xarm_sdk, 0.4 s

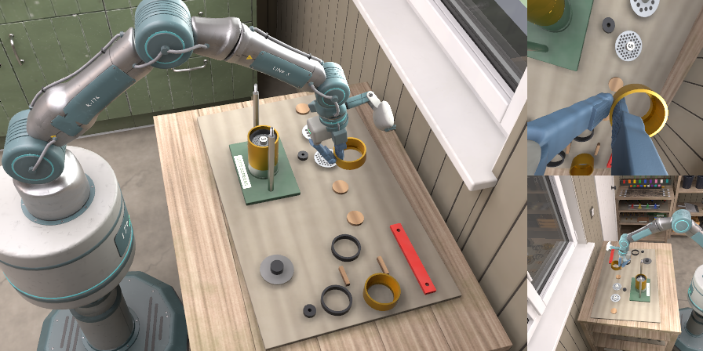R 717 83 149, 17 4 -99, 95 25 17, 6. Base. Camera 492 -837 1182, 3 64 -77, 100 -4 0
arm.set_servo_cartesian([717.1, 82.8, 149.2, 170.1, 0.4, 104.4])
arm.set_gripper_position(56)
base.move(0.0, 0.0, 0.0)

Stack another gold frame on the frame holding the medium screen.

arm.set_servo_cartesian([638.8, 130.2, 190.5, 171.7, 0.4, 103.5])
arm.set_gripper_position(3)
